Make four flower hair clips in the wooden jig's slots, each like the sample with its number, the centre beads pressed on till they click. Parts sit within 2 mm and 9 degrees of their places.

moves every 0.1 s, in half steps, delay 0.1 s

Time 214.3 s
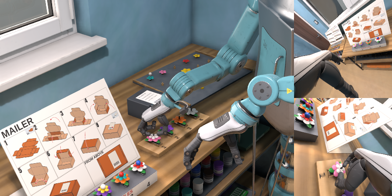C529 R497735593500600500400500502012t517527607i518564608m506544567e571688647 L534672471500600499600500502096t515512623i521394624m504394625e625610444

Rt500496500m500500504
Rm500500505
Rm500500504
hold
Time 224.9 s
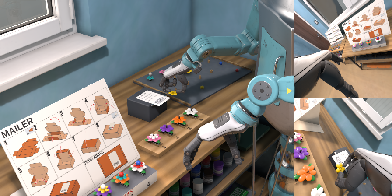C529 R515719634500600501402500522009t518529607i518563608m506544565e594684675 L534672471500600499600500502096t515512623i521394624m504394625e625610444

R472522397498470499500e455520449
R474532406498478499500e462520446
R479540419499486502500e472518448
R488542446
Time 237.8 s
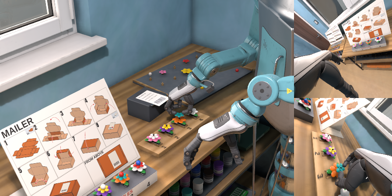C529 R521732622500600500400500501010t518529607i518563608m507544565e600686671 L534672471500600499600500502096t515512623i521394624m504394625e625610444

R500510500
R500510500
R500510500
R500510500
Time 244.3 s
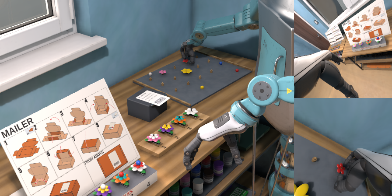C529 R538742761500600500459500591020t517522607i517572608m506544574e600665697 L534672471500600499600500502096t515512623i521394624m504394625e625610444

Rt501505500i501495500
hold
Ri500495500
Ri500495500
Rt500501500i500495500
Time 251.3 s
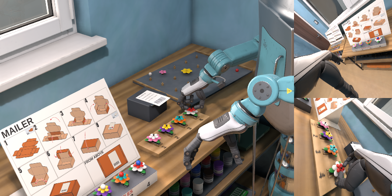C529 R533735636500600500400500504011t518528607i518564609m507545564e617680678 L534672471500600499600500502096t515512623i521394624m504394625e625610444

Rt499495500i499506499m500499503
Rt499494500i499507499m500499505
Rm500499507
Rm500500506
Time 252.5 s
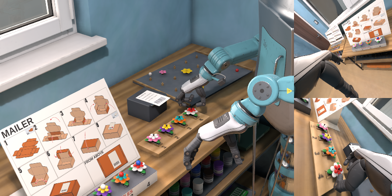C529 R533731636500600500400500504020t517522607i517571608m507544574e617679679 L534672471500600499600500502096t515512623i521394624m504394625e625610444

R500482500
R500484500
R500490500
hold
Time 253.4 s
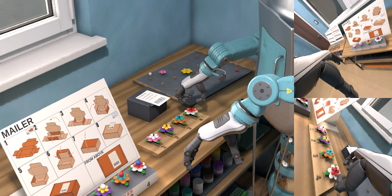C529 R533728636500600500400500504030t518517614i516581618m506544587e616679679 L534672471500600499600500502096t515512623i521394624m504394625e625610444

Rt499471513i505526511m500551545
Rt498476505i505518503m501554531
Rt497486499i505507500m502535510
Rt498494499i503504499m501520500
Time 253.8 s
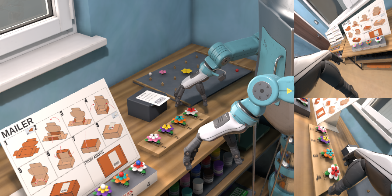C529 R533728636500600500400500504095t516490624i522604625m506597626e616679679 L534672471500600499600500502096t515512623i521394624m504394625e625610444

hold
hold
hold
R502492511t500504501i500495501m500495500
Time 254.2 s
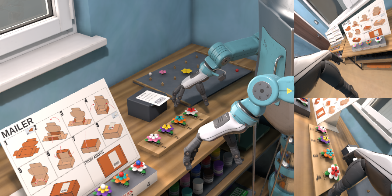C529 R533728636500600500400500504096t515488623i524605624m506607625e616679679 L534672471500600499600500502096t515512623i521394624m504394625e625610444

R507486526500504500500t500509501i500490501m500489500
R514488548500512500500t500514501i500489500m500488500
R519494565500522500500t500513500i500492499m500488500e534470525
R522498579500528500500t500512500i500492499m500488500
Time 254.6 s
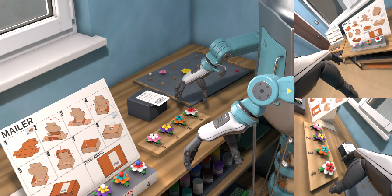C529 R536725645500600500401500512076t515502624i523592625m506593625e621674684 L534672471500600500600500502096t515512623i521394624m504394625e625610444

R524502588500532500500t500512500i500488500m500488500
R527506590500532500500t500514500i500488500m500488500
R527508590503534499500t500512500i500488500m500488500
R525508589503534499500t500510500i500488500m500488500
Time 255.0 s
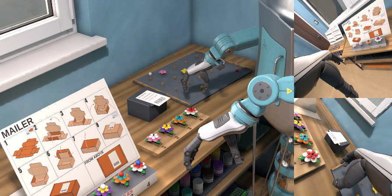C529 R541726666500600500407500538043t515518624i523576625m506576625e630668685 L534672471500600500600500502096t515512623i521394624m504394625e625610444

R525508589500534500500t500509500i500488500m500488500
R525508589500534500500t500508500i500495500m500495500
R525508586502532501500t500503500i500495500m500496500e524486497
R522510582503528499500i500499500m500499500
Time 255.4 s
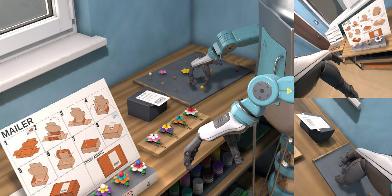C529 R546728682500600499417500556027t515526625i524568625m506568625e637664684 L534672471500600500600500502096t515512623i521394624m504394625e625610444

R521514574501522498500t500503499i500497499m500497499
R515516553500512500500t500502500i500499500m500499500
R511516531t500503500i500498500m500499500
R504512512t500505499i500497500m500498499
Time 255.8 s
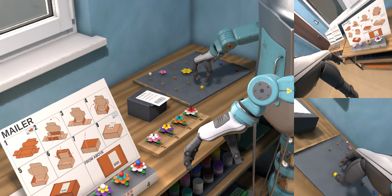C529 R549731694500600499423500564022t515529624i523565625m506566625e639662685 L534672471500600499600500502096t515512623i521394624m504394625e625610444

Rt500499500i501500500m501500500
R500500500t500498500i500501500m500501500
Rm500501501
hold
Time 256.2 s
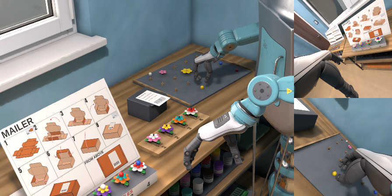C529 R550731694500600500423500564023t515528624i524565625m506566625e639663684 L534672471500600499600500502096t515512623i521394624m504394625e625610444

R500506500
R500516500
R500524500
R500526500
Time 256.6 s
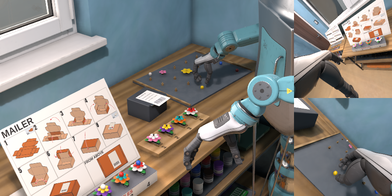C529 R550734694500600500423500564023t515528624i524565625m506566626e638664683 L534672471500600499600500502096t515512623i521394624m504394625e625610444

R500526500
R500526500
R500520500
hold
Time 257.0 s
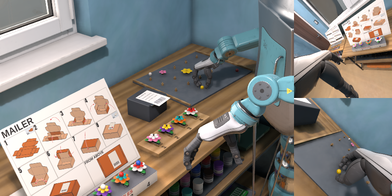C529 R550739694500600500423500564023t515528624i524565625m506566626e637666682 L534672471500600500600500502096t515512623i521394624m504394625e625610444

hold
hold
Rt500504500i500496500m500495500
hold
Rt500504500i500496500m500494499
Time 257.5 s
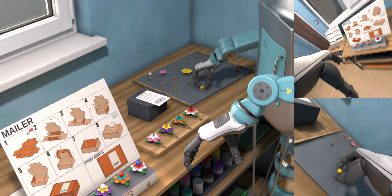C529 R550740695500600500423500564016t515531624i524562625m506561626e637666682 L534672471500600499600500502096t515512623i521394624m504394625e625610444

Rt500504500i500495500m500494499
Rm500495500
Rt500503500i500495500m500496500
Rt500499500i500495500m500495500
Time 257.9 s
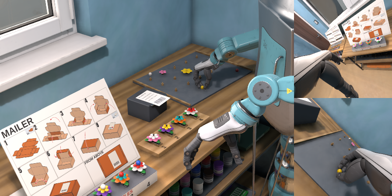C529 R550740695500600500423500564009t515533624i524558626m506556625e637666682 L534672471500600499600500502096t515512623i521394624m504394625e625610444

Rt500501500i500499500m500499500
Rt501506498i499499499m500499499
Rt501509498
Ri500497499m500497499
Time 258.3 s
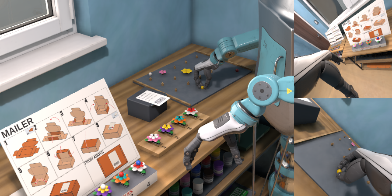C529 R550740695500600500423500564008t515534624i523558625m506556625e637666682 L534672471500600499600500502096t515512623i521394624m504394625e625610444

Ri500496499
hold
hold
R498482496e502490508
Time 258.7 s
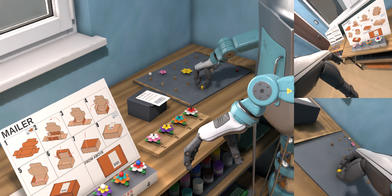C529 R550739694500600500423500564007t515534624i524557626m507555625e637666682 L534672471500600499600500502096t515512623i521394624m504394625e625610444

R495466489e502486511
R483456465e493502503
R468458436e481524492
R455460415500498500500
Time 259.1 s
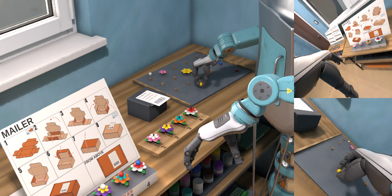C529 R546732687500600500423500564006t515535624i524557626m507555625e636667682 L534672471500600500600500502096t515512623i521394624m504394625e625610444

R453464409500496500500
R452466406500496500500
R453466404500496500500
R451468403500496500500
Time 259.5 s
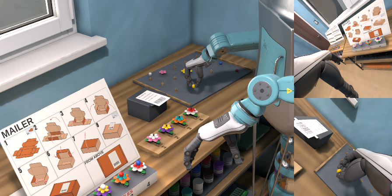C529 R535723665500600500422499562006t515535624i524557626m507555625e625678676 L534672471500600499600500502096t515512623i521394624m504394625e625610444

R450468405500496500500e423548461
R450470405498496499500
R452472406498494499500
R451476403
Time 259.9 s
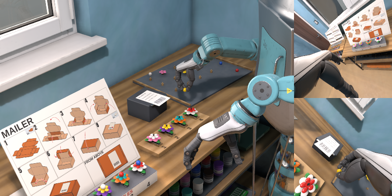C529 R525717645500600500420500559006t515535624i524557626m507555625e609688666 L534672471500600499600500502096t515512623i521394624m504394625e625610444

R450478402500496500500
R450478402500496500500
R451480403498496499500
R451480403498496499500e427504430
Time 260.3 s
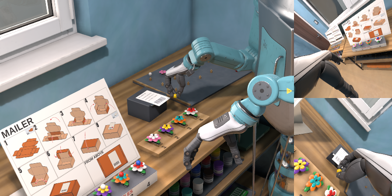C529 R514713624501600500418500557006t515535624i524557626m507555625e593692650 L534672471500600499600500502096t515512623i521394624m504394625e625610444

R451480403499494502500e428496431
R451480403e432490429
R451482403499496502500
R454496407498496499500
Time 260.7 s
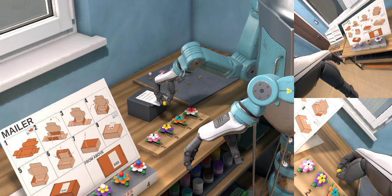C529 R505709606500600500417500555006t515535624i524557626m507555625e578691635 L534672471500600499600500502096t515512623i521394624m504394625e625610444

R459516417498496499500e454480453
R473550446499496502500e472488488
R487576477e497500508
R497574493e511506509
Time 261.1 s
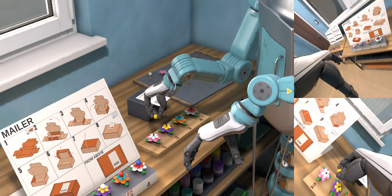C529 R499720594500600500415500553006t515535624i524557626m507555625e572688630 L534672471500600499600500502096t515512623i521394624m504394625e625610444

R501552498
R500528500
hold
hold
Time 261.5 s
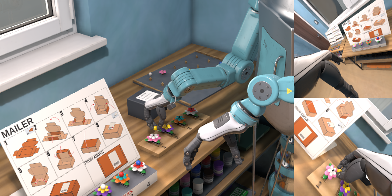C529 R499725594500600500415500553006t515535624i524557626m507555625e574689630 L534672471500600499600500502096t515512623i521394624m504394625e625610444

hold
hold
R498500496
R496500492
R493500488
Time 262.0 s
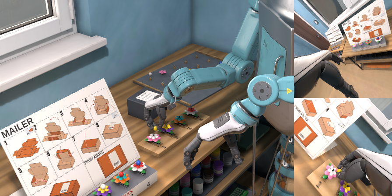C529 R499725593500600500415500553006t515535624i524557626m507555625e573689630 L534672471500600499600500502096t515512623i521394624m504394625e625610444

R493502488
R494504491i499495498
R496504492e488496499
R497506493e487496506
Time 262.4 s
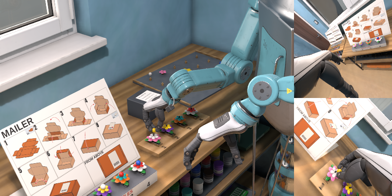C529 R497726591500600500415500553006t515535624i524557625m507555625e572688628 L534672471500600499600500502096t515512623i521394624m504394625e625610444

R498508499e487496508
R499510502e492498509
R500508500
R500506500
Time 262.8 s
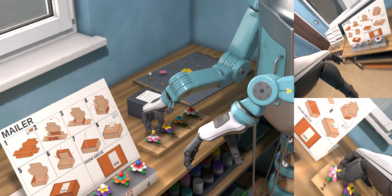C529 R497728591500600500415500553006t515535624i524557625m507555625e570687630 L534672471500600499600500502096t515512623i521394624m504394625e625610444

R500504500
hold
hold
hold
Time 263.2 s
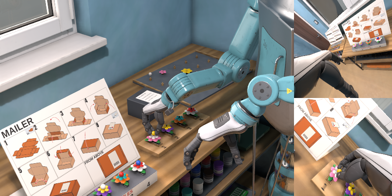C529 R497728591500600500415500553006t515535624i524557625m507555625e570687630 L534672471500600499600500502096t515512623i521394624m504394625e625610444

R500502500t502511497i498494498m499495498
R500506500t503517494i497491497m499492496
R500510500t503519493i497490496
R500510500t503519493i498489496m500492496
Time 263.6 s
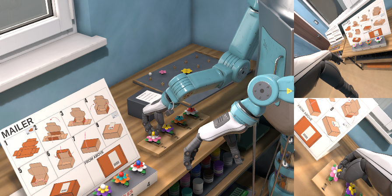C529 R497729591499600500415500553005t516536624i523557625m506553625e570687630 L534672471500600499600500502096t515512623i521394624m504394625e625610444

R500514500501500498500
R500518500
R503518499
hold
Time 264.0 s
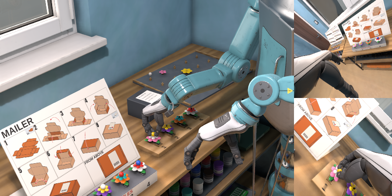C529 R497729591499600500415499553004t516535624i524556625m507553624e570687629 L534672471500600499600500502096t515512623i521394624m504394625e625610444

R502516501
hold
hold
R502512501t501515495i498492497m499495498
R502506501t500505499i499497499m500498499
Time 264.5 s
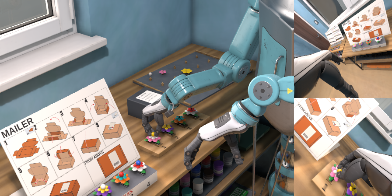C529 R497729591499600500415500553004t516535624i524556625m507553624e570687629 L534672471500600500600500502096t515512623i521394624m504394625e625610444

R502504501t500499500i500501500m500501500
R502502501t500499500i500501500
R502500501t500498500i500502500m500502500
R502496501t500498500i500502500m500503500
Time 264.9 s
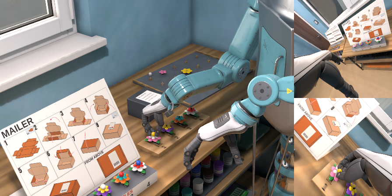C529 R497729591500600500415500553008t516533624i524558626m507554625e570687630 L534672471500600500600500502096t515512623i521394624m504394625e625610444

R500480500t500495500i500506500m500508500
R500460500t500494500i500507500m500511501
R499432504t500497500m500508501
R501414517
